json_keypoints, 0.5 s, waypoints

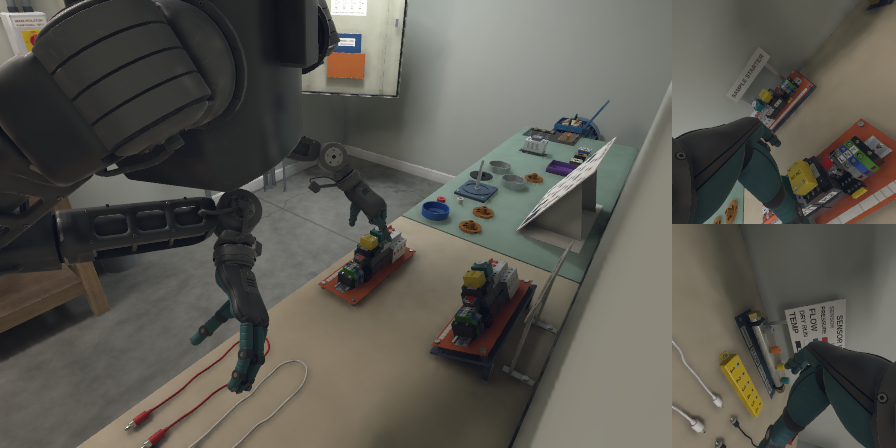R 34 -193 214, -34 -61 -72, 89 -45 -4, 96, tips 15 -12 123, 21 106 124, 4 106 125, -13 107 122. L 177 339 143, 11 26 -96, -91 41 1, 72, tips 15 12 123, 15 -106 124, 6 -44 74, -10 -40 66. Base. Camera 284 -536 687, -19 84 -51, 97 24 2
{"right": {"points": [74.4, -119.8, 299.5, -18.1, -167.2, 216.0, 85.7, -218.9, 211.0], "thumb": [15.0, -12.1, 123.0], "index": [21.1, 105.7, 124.2], "middle": [4.0, 106.4, 125.3], "ring": [-12.5, 106.7, 121.6]}, "left": {"points": [163.8, 307.8, 258.7, 134.5, 357.4, 143.7, 218.7, 320.0, 143.1], "thumb": [14.7, 12.4, 122.9], "index": [15.1, -105.8, 123.6], "middle": [6.4, -43.6, 73.9], "ring": [-9.8, -39.9, 65.7]}, "base": [0.0, 0.0, 0.000]}

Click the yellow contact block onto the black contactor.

{"right": {"thumb": [14.9, -12.0, 123.1], "index": [21.1, 105.6, 124.3], "ring": [-12.6, 106.7, 121.6]}, "left": {"points": [164.0, 326.5, 290.2, 134.8, 376.1, 175.2, 218.9, 338.8, 174.6], "thumb": [15.5, 12.9, 122.7], "index": [15.3, -105.3, 123.3], "middle": [6.5, -43.7, 74.0], "ring": [-9.8, -39.9, 65.8]}, "base": [0.1, 0.0, 0.000]}
